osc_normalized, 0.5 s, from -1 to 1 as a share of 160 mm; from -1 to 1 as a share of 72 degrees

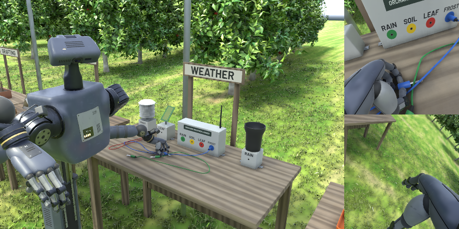R 375 -437 399, 0 0 -100, 100 0 0, 96, tips 15 -12 123, 21 106 124, 4 106 125, -13 107 122, -28 104 102. L 135 585 -4, 40 -5 -91, -13 -99 0, 1, tips 18 -34 106, 20 -57 108, 7 -44 67, -10 -40 59, -21 -40 53. Base. Camera 914 -845 807, -43 84 -32, 89 46 0

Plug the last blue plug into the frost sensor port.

[0.000, 0.000, 0.000, 0.000, 0.000, 0.000, -1.00, 0.000, 0.000, 0.000, 0.000, 0.000, 0.000, 0.000, 0.000, 0.000, 0.000, 0.000, 0.000, 0.000, 0.000, 0.000, -0.209, 0.074, 0.077, 0.000, 0.000, 0.000, 0.99, 0.000, 0.005, 0.007, -0.005, -0.004, 0.008, 0.000, -0.007, -0.025, 0.001, -0.004, -0.008, -0.003, -0.005, -0.008, 0.000, 0.000, 0.000]
